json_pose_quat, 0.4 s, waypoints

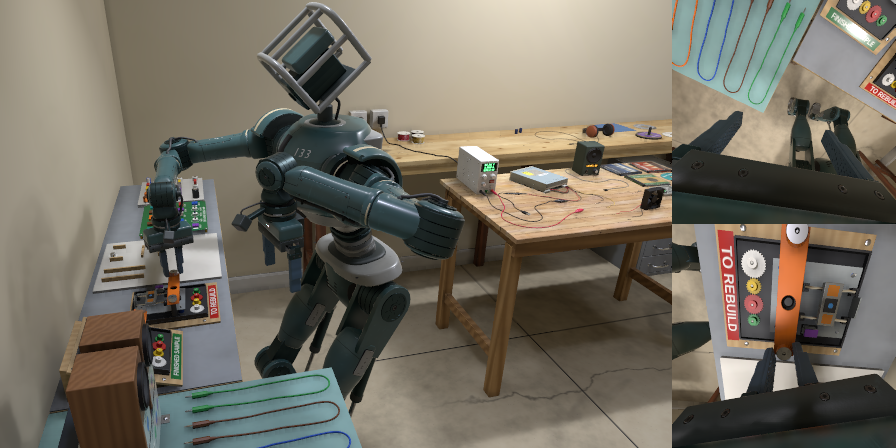R 416 -113 76, 0 0 -100, 100 6 0, 25. L 283 289 232, 0 0 -100, 0 -100 0, 110. Base. Camera 647 1144 755, -45 -79 -41, -87 49 0
{"right": {"position": [0.416, -0.113, 0.076], "rotation": [0.000, 0.686, 0.728, 0.000], "gripper": 0.025}, "left": {"position": [0.283, 0.289, 0.232], "rotation": [0.001, 1.000, 0.000, -0.002], "gripper": 0.110}, "base": [0.000, 0.000, 0.000]}

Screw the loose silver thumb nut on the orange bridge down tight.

{"right": {"rotation": [0.000, 0.609, 0.793, 0.000], "gripper": 0.033}, "left": {"position": [0.284, 0.289, 0.233]}}
